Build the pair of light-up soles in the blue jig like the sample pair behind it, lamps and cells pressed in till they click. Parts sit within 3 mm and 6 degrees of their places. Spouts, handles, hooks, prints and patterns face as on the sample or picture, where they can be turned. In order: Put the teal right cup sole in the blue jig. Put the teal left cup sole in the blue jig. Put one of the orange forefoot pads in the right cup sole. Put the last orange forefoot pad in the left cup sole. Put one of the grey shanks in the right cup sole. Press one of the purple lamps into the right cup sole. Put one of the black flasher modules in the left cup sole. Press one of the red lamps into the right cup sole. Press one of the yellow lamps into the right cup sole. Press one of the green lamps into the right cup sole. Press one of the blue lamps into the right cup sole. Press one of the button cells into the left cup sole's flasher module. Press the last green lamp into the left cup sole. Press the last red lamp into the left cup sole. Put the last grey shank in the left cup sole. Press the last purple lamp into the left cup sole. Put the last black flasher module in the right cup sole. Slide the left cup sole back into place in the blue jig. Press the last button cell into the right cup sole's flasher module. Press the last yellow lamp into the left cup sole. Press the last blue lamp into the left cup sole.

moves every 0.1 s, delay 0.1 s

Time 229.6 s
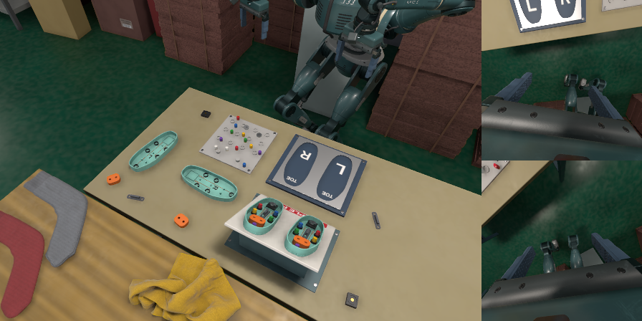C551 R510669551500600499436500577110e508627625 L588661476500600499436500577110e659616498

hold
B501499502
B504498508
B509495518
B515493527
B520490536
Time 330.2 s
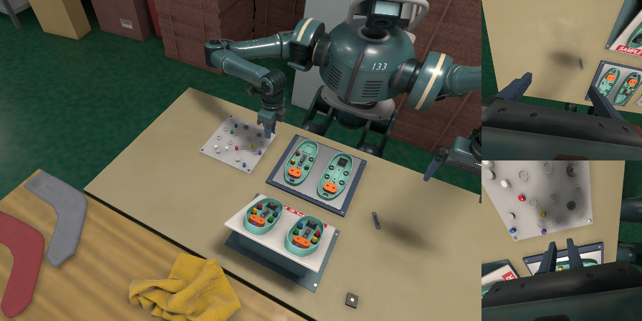C551 R519706450500600499550501587021e476666510 L621661358500600500414500551110e675616409

R453502541
R454504540
R461508534
R470512526
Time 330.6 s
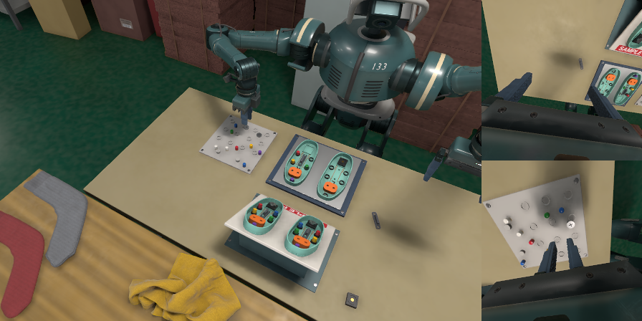C551 R500707467500600499550501587021e477667537 L621661358500600500414500551110e675616409

R482515515
R491514507
R498510502
R499505500
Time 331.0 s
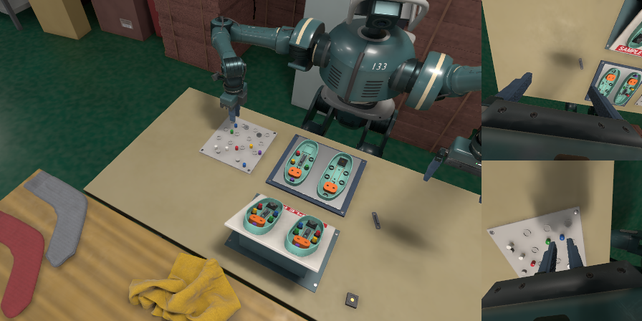C551 R491712474500600500550500587021e480667548 L621661358500600500414500551110e675616409

hold
hold
hold
R500506500
R500511501
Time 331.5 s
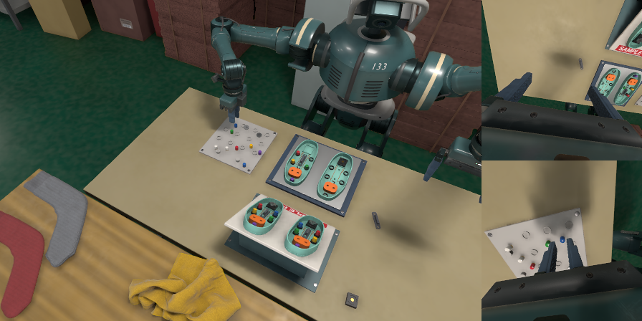C551 R491713474500600500550500587021e480667548 L621661358500600500414500551110e675616409

R500515501
R500515501
R500512500
R500508500
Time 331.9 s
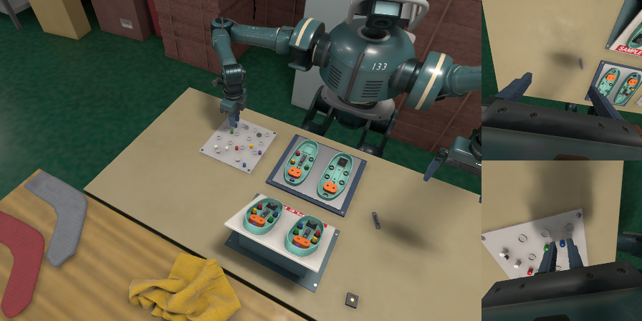C551 R491719474500600500550500587021e480668549 L621661358500600500414500551110e675616409

hold
hold
hold
R500500500500500500480
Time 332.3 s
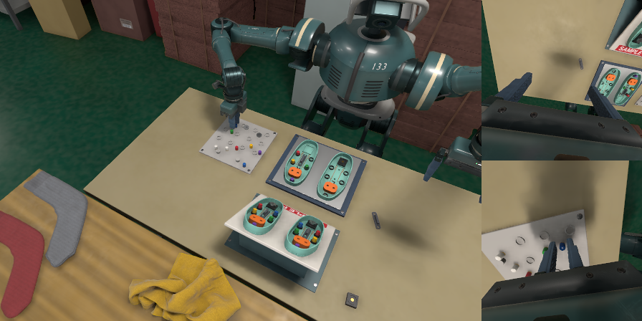C551 R491721474500600500550500587021e480668549 L621661358500600500414500551110e675616409

hold
hold
hold
hold
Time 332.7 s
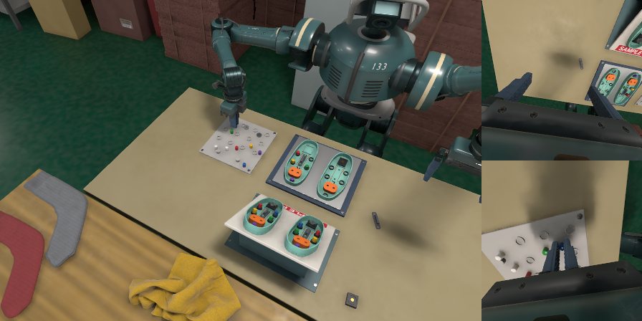C551 R491721474500600500550500587010e480668549 L621661358500600500414500551110e675616409

hold
R500493500
R501484499
R508472494
R518466488e493493478
R533471478e489493463
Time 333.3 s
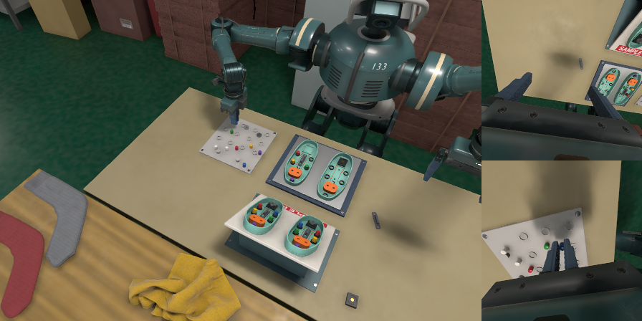C551 R492715474500600500550500587010e479668547 L621661358500600500414500551110e675616409

R545482470e488496449
R552492466e491499439
R554497465e496499435
R554500466e502498432
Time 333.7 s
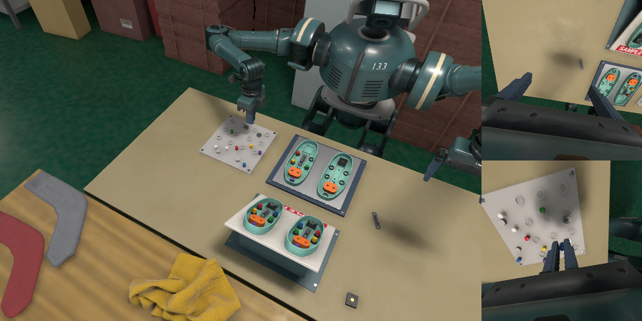C551 R509706462500600500550500587010e476666528 L621661358500600500414500551110e675616409

R554501466e509497432 Le500500500
R553500465500500500500e515495433
R553500465
R553502465
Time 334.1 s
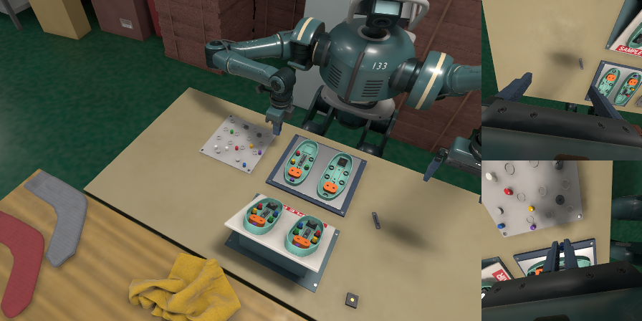C551 R531706448499600500550500587010e479664500 L621661358500600500414500551110e675616409

R551506467
R543512472
R533516479
R518518488
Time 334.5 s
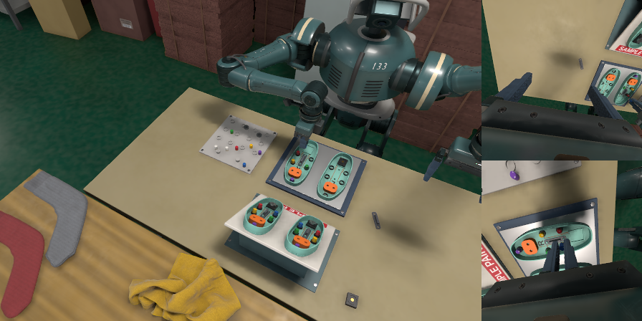C551 R552708435499600500550500587010e491665476 L621661358500600500414500551110e675616409

R507516495
R501511499
hold
R500502500
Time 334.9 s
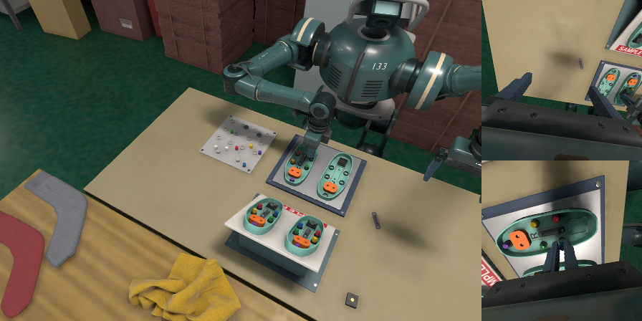C551 R556714431500600500550500587010e494668472 L621661358500600500414500551110e675616409

hold
hold
hold
R500502500
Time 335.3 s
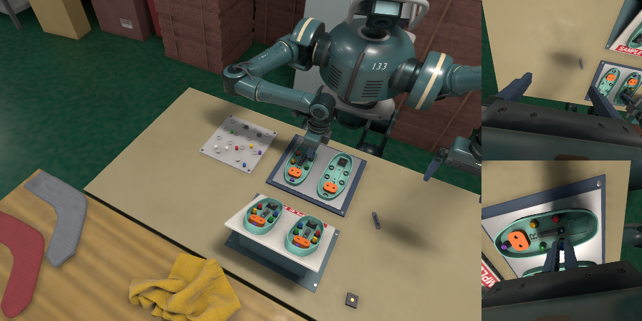C551 R556715431500600500550500587010e494668472 L621661358500600500414500551110e675616409

R499505500
R499507500
R500507500
R500505500
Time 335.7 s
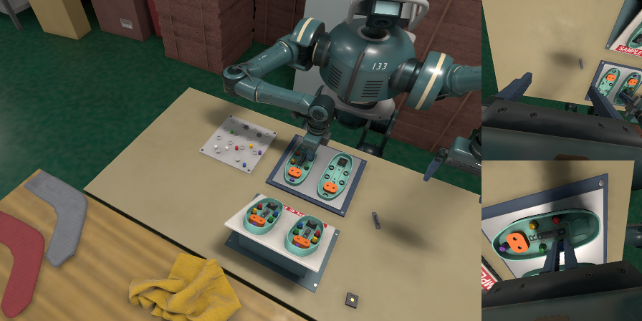C551 R556717431500600500550500587010e494669472 L621661358500600500414500551110e675616409

R500503500
R500503500
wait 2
R499503501
hold
R499501499
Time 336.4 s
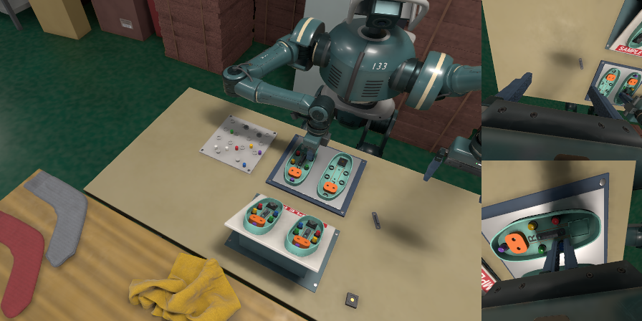C551 R556718432500600500550500587010e494670472 L621661358500600500414500551110e675616409

R500500498
R502500498
R503500500
R502500501
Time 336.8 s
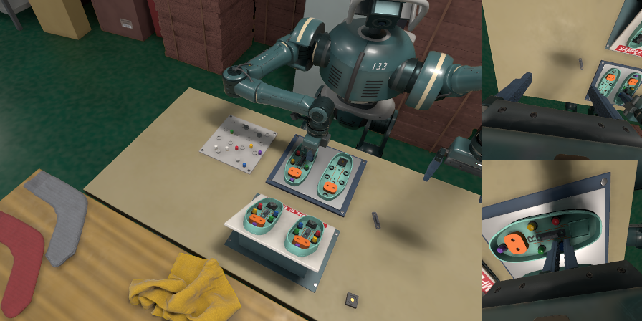C551 R556718431500600500550500587010e494670472 L621661358500600500414500551110e675616409

R501500502
hold
R499500500
R499500499
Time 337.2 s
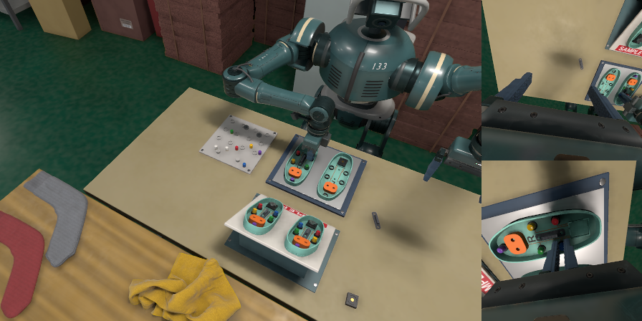C551 R557718432500600500550500587010e494670472 L621661358500600500414500551110e675616409

hold
hold
R500507500
R500513500
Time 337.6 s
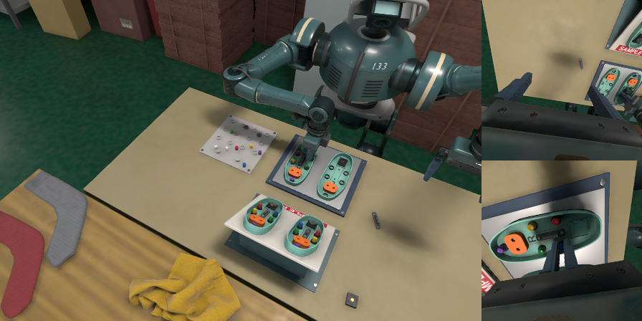C551 R556718431500600500550500587010e494670472 L621661358500600500414500551110e675616409

R500514500
hold
hold
hold
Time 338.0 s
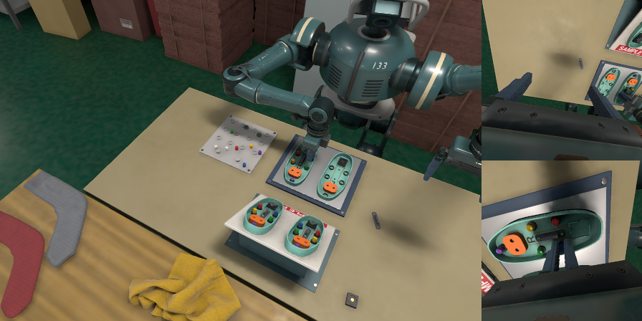C551 R556719431500600499550501587011e494670472 L621661358500600500414500551110e675616409

R500506500
R500501500501500500510
R500500500501500500504
hold
hold
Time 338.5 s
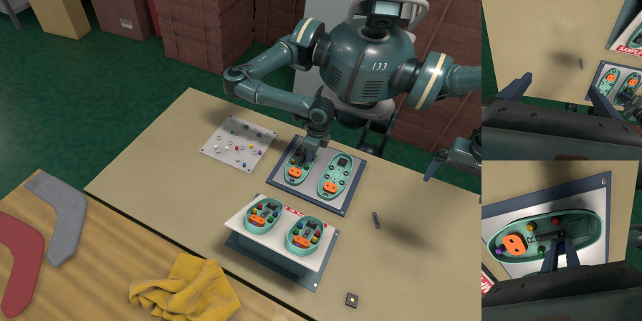C551 R556719431500600500550500587016e494671472 L621661358500600500414500551110e675616409

R500499500
R500493500
R498485501499500500500
R490476507500501501500
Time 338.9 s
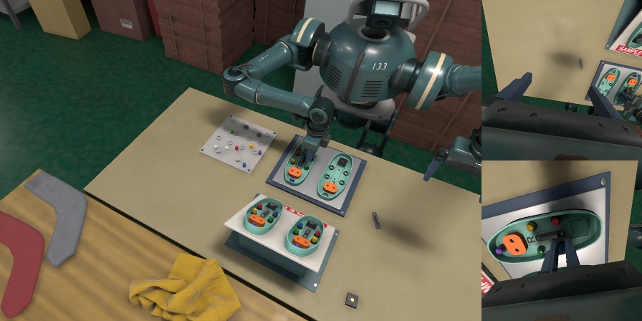C551 R556718431500600500550500587015e494670472 L621661358500600500414500551110e675616409

R479471515502502502516
R465476525503502502500
R454486534503502502500
R449495539504503503500
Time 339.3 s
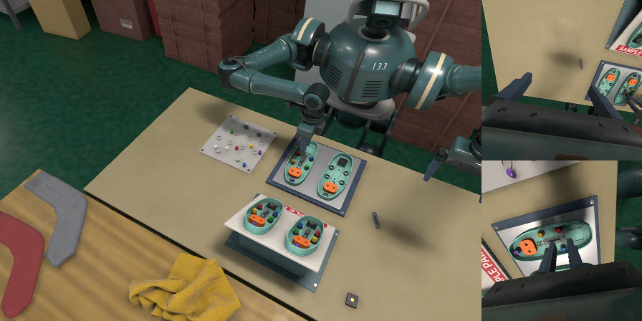C551 R548708437498600502551500586025e489665479 L621661358500600500414500551110e675616409

R448498539504503503500
R449500538504503503500e480499558
R448501538504502503500e485498560
R449502538504502503500
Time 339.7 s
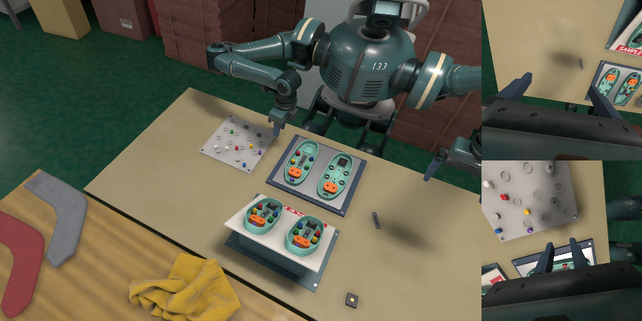C551 R527706453495600506555498584031e478664502 L621661358500600500414500551110e675616409

R451504537504503503500
R458507531503503503500
R467511524503502503500
R480513515
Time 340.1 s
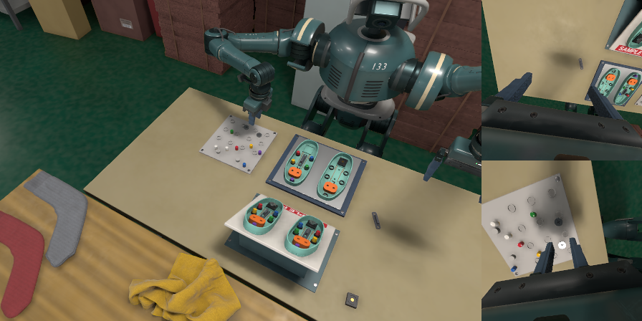C551 R507708468491599511558496581031e475665526 L621661358500600500414500551110e675616409

R491513507
R497509502
R499505500
R500502500
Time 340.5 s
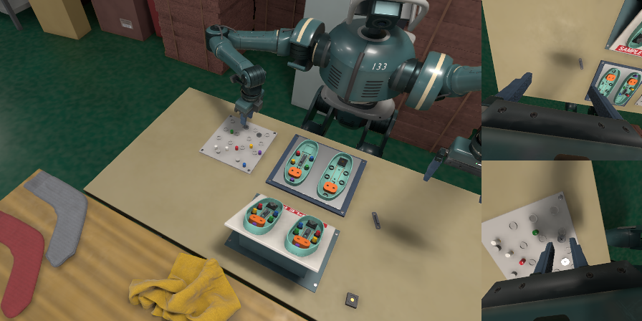C551 R502713472490599513559495581031e476667532 L621661358500600500414500551110e675616409

hold
hold
hold
R500506500502496500500
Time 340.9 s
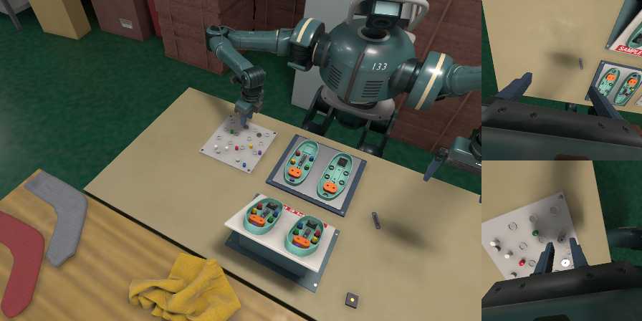C551 R502713472490599513559495581031e476667532 L621661358500600500414500551110e675616409

R500513501504493500500
R500518501503494500500
R500517500501497500500
R500513500
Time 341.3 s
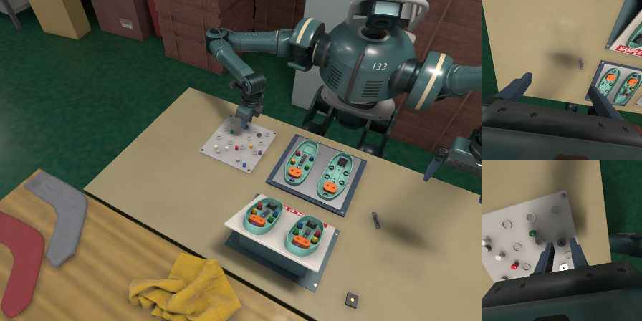C551 R502719472489598516553492585031e476668531 L621661358500600500414500551110e675616409

R500509500
hold
hold
hold
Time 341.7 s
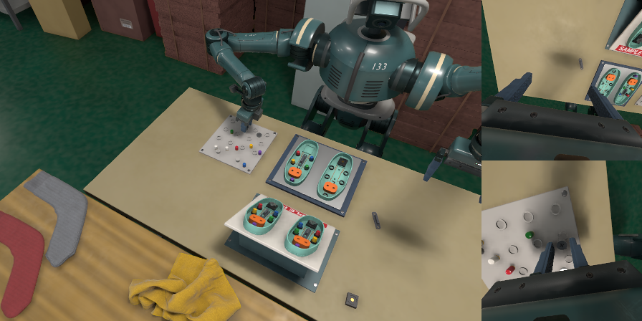C551 R502722472488598516552492585031e476670531 L621661358500600500414500551110e675616409

R500500500500500500479
hold
hold
hold
hold
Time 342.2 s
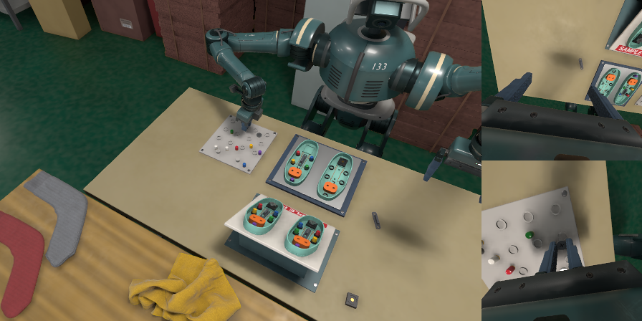C551 R502722472488598516552492585018e476670531 L621661358500600500414500551110e675616409

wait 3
R500493500
R502484499
R509472495499501500500
R519466489498503499500e498487480
R534471480498504499500e499487464 Le501499500
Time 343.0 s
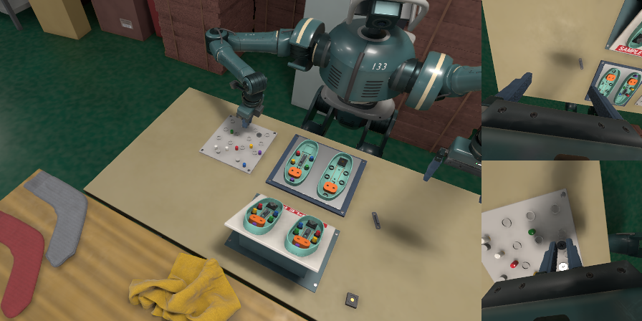C551 R503716472489598516553493585018e476668530 L621661358500600500414500551110e675616409

R547481473497504498500e502485449
R555492470497504498500e505485443
R557497469497504498500e511487439
R557500469497504498500
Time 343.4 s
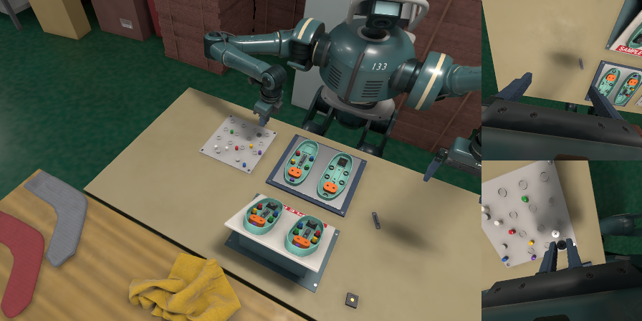C551 R521707462491599512557495582018e476662511 L621661358500600500414500551110e675616409

R557500469496505498500
R557501469496505498500
R557501468496504497500
R557501468496504497500
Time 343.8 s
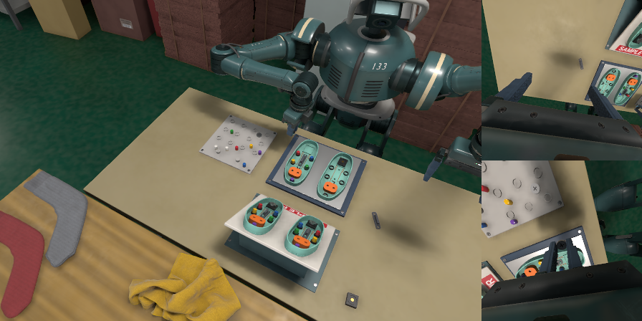C551 R544707449494599508562497578018e485660485 L621661358500600500414500551110e675616409

R556500468496504498500e539495453
R556502468496504498500e542496457
R554504469496504498500e542498463
R546510474497504498500e537503471
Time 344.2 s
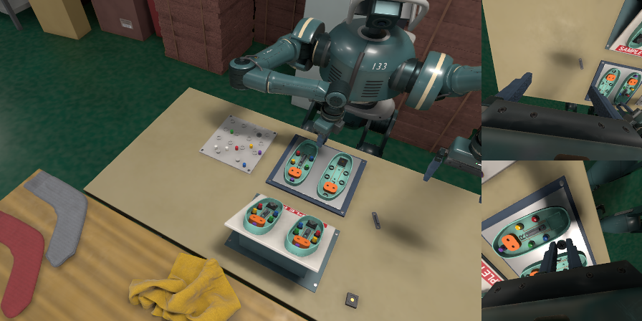C551 R568707436497600504567499575018e501658465 L621661358500600500414500551110e675616409

R536514480497503498500
R521516488498502498500
R508515494
R501510498
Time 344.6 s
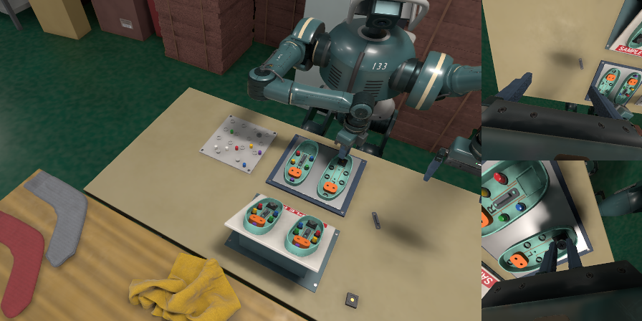C551 R583712428499600501570500572018e514660455 L621661358500600500414500551110e675616409

R499506499
hold
hold
R500500500
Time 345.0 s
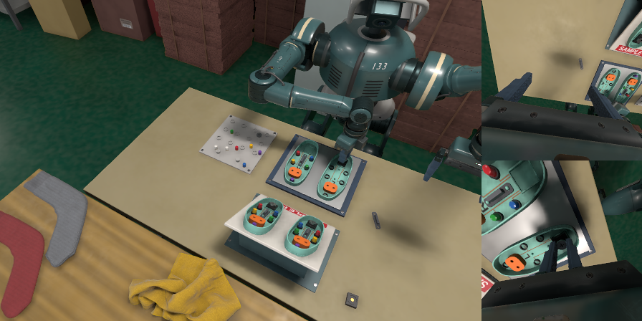C551 R583715427500600500570500571018e514662455 L621661358500600500414500551110e675616409

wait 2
R500502500
R499504500
R499505500
R499504500
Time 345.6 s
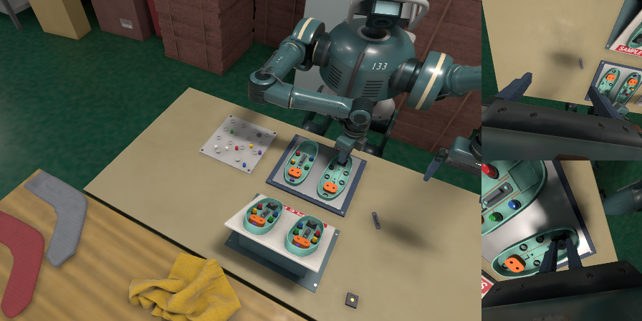C551 R583716427500600500570500571018e514662455 L621661358500600500414500551110e675616409

R500503500
R500502500
hold
hold
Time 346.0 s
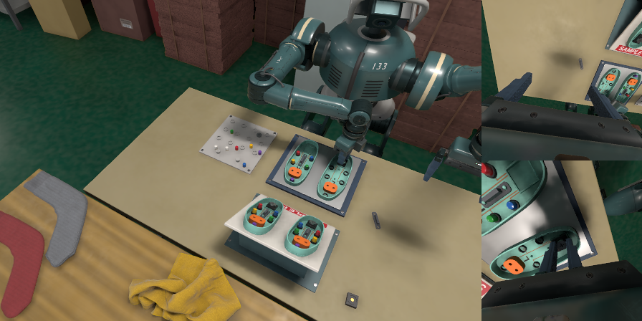C551 R583717427500600500570500571018e514663455 L621661358500600500414500551110e675616409

hold
R500506500
R500511500
R500511500
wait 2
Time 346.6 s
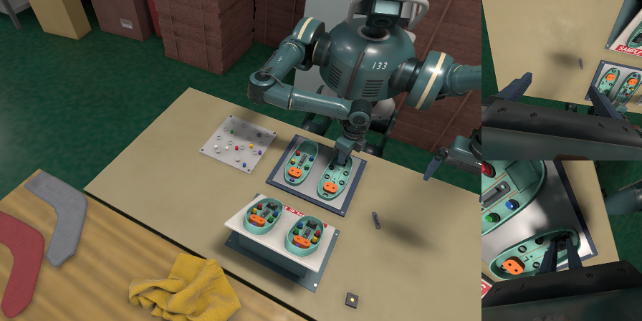C551 R583718427500600500570500571018e514663455 L621661358500600500414500551110e675616409

R500505500
R500501500500501500510
R500500500500501500507
R500500500500500500500
hold
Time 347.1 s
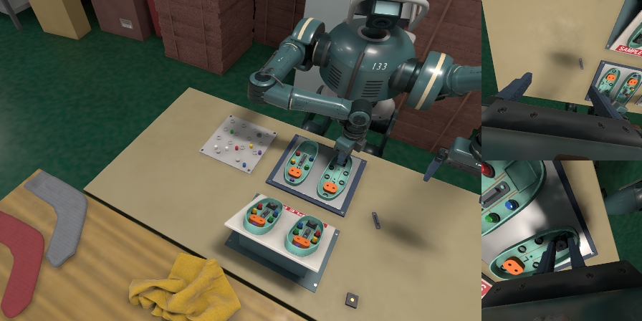C551 R583718427500600500570500571025e514663455 L621661358500600500414500551110e675616409

R500498500
R500492500
R498484501
R486475505500498500500
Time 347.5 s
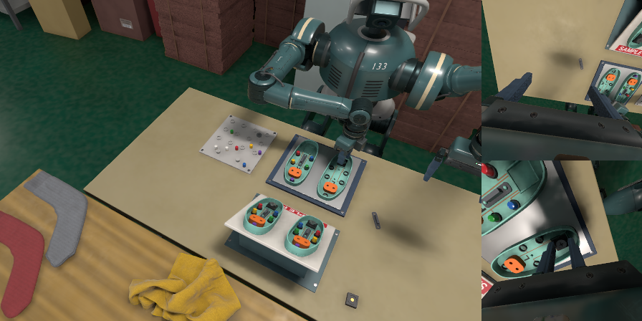C551 R583716427500600500570500571025e514662455 L621661358500600500414500551110e675616409

R471470511500497500495
R454476518500496500500
R444487523500495500500
R438496525501495500500
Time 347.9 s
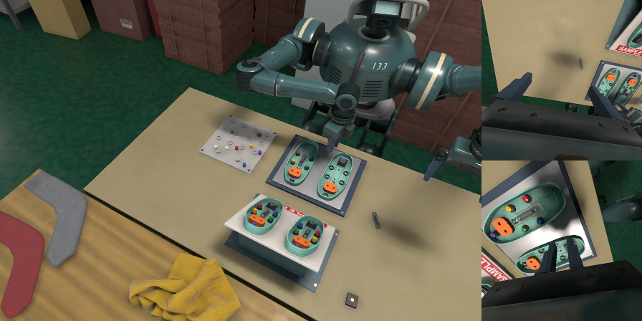C551 R569705432500600499567500574020e505658462 L621661358500600500414500551110e675616409

R438499526501495500500
R437500526501495500500
R438501526500496500500
R438501525500496500500
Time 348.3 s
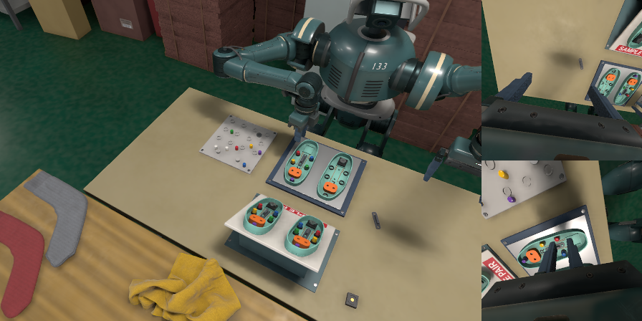C551 R543705443500600500562500579020e486660484 L621661358500600500414500551110e675616409

R438501525501495500500
R437500525501495500500
R437500525500496501500
R438502525500496501500
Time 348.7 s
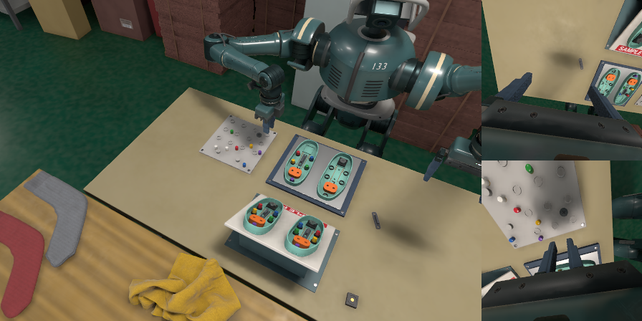C551 R518705454501600500556500583020e476663511 L621661358500600500414500551110e675616409

R439504524500495501500
R446509521500495500500
R457514518500496500500
R474517511
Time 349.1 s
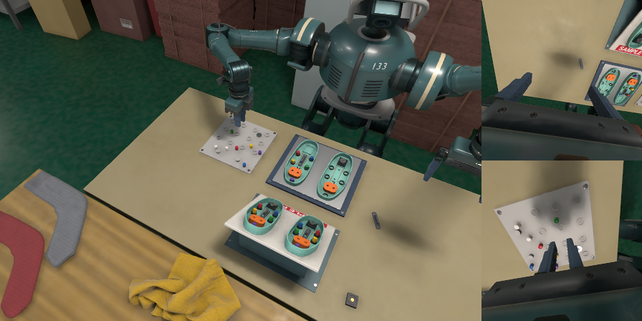C551 R494707463501600500551500586020e476665533 L621661358500600500414500551110e675616409

R488516505501499501500
R496511501
R499506500
hold
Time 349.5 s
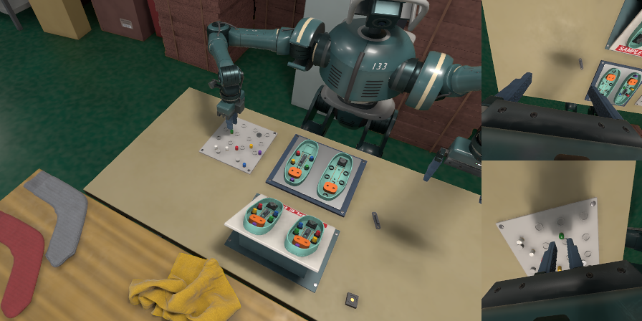C551 R489713465500600501550499587020e477667538 L621661358500600500414500551110e675616409

hold
hold
R500506500
R500511501
R501515501500499500500e500500503
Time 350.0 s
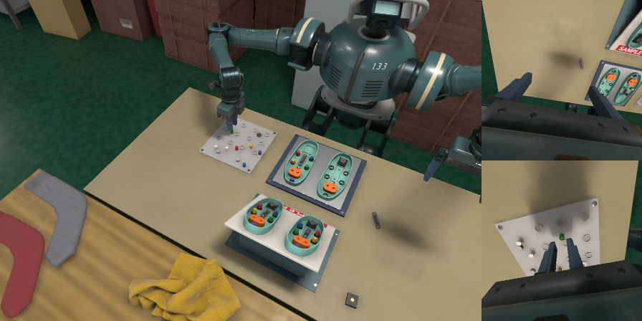C551 R489715465500600501550500587020e477667539 L621661358500600500414500551110e675616409

R501515501e500499502
R500512500
R500508500
hold
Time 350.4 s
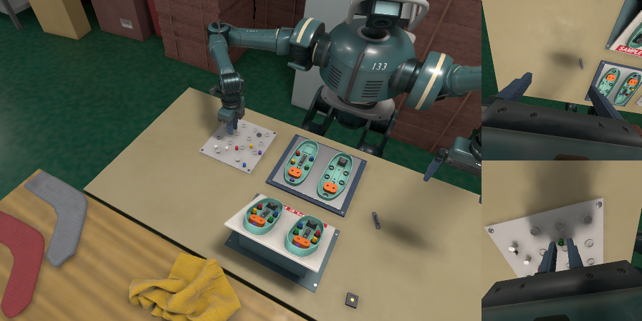C551 R489720466500600500549500587020e477667539 L621661358500600500414500551110e675616409

R500501500
R500500500500500500480
hold
hold
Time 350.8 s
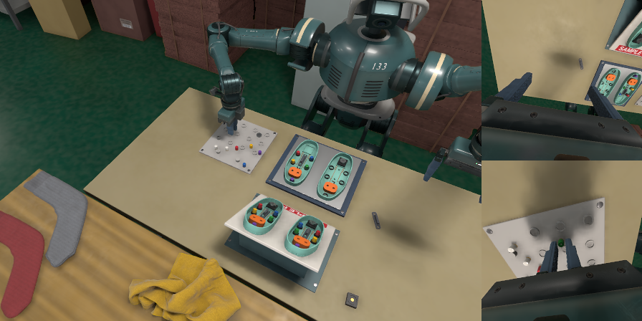C551 R489721466500600500549500587012e477668539 L621661358500600500414500551110e675616409

hold
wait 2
R500492500
R501483499
R508471493
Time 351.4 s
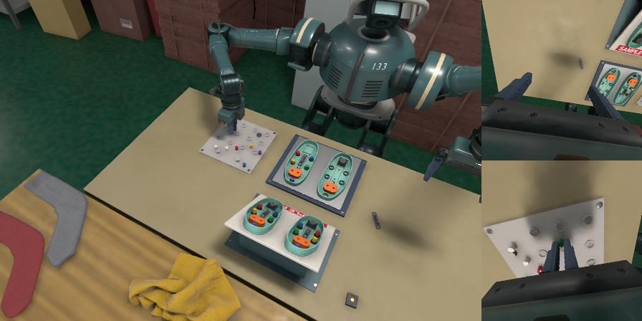C551 R489720466500600500549500587010e477667539 L621661358500600500414500551110e675616409

R519464486
R535469476
R547481469
R553492465e499492444
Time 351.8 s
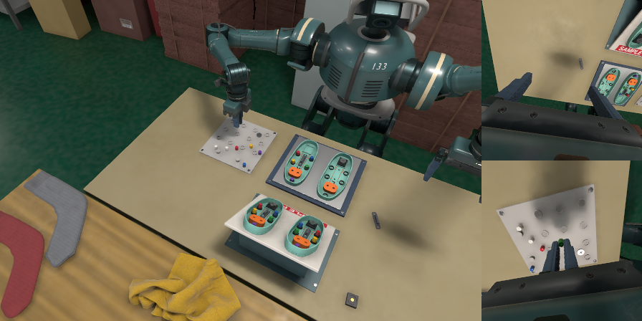C551 R497707460500600500549500587010e476665531 L621661358500600500414500551110e675616409

R555497463
R556499463
R555500463
R555501463
